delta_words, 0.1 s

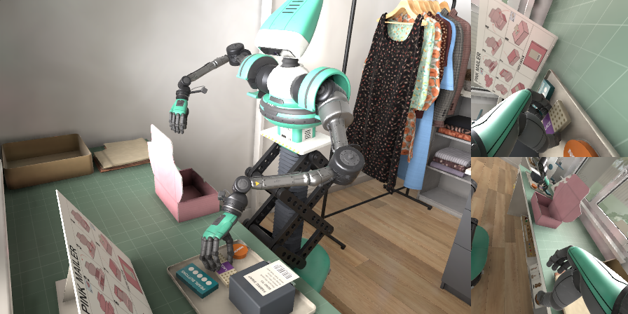R -231 540 1601, 1 100 0, -13 0 -99, 51, tips 15 14 125, 21 80 125, 4 80 125, -12 80 122, -27 82 109. L -22 659 798, 21 91 -36, 85 1 52, 44, tips 15 -17 124, 20 -76 125, 3 -76 125, -12 -68 122, -27 -71 110. Base. Camera 1440, 1 39 92, 100 -3 0

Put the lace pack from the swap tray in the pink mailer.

R right 0 open 1t500500500i501501500m500500500r500500500l500500500 L right 1 up 27 near 1 tipaway 0 close 16t501477495i500515497m500509498r500500500l500500500 B500500500
